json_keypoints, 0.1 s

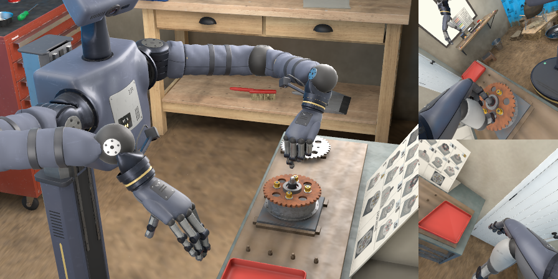R 468 -396 1106, 0 0 -100, 100 0 0, 96, tips 15 -12 123, 21 106 124, 4 106 125, -13 107 122, -28 104 102. L 541 118 1012, 0 0 -100, 20 98 0, 10, tips 15 -29 124, 15 -64 125, 6 -44 75, -10 -40 66, -21 -39 59. Base. Camera 939 -1207 1826, -38 79 -48, 91 42 -4
{"right": {"points": [468.6, -396.4, 1225.7, 410.5, -396.3, 1105.8, 526.5, -396.2, 1105.7], "thumb": [14.9, -12.0, 123.1], "index": [21.1, 105.6, 124.2], "middle": [3.9, 106.3, 125.3], "ring": [-12.5, 106.7, 121.6], "little": [-28.2, 104.4, 102.2]}, "left": {"points": [540.3, 118.4, 1131.7, 543.7, 132.8, 1011.7, 537.6, 103.5, 1011.7], "thumb": [14.9, -28.9, 124.3], "index": [15.2, -63.9, 125.2], "middle": [6.0, -43.8, 74.6], "ring": [-9.9, -40.0, 66.4], "little": [-21.4, -38.7, 59.4]}, "base": [0.0, 0.0, 0.000]}

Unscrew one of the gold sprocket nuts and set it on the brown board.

{"right": {"points": [468.6, -396.5, 1225.7, 410.5, -396.3, 1105.8, 526.5, -396.3, 1105.7]}, "left": {"points": [540.5, 118.4, 1131.5, 544.0, 132.7, 1011.5, 537.7, 103.5, 1011.5], "thumb": [14.8, -29.0, 124.3], "index": [15.0, -64.4, 125.3], "middle": [6.0, -43.7, 74.7], "ring": [-9.9, -40.0, 66.6], "little": [-20.8, -38.7, 60.0]}}
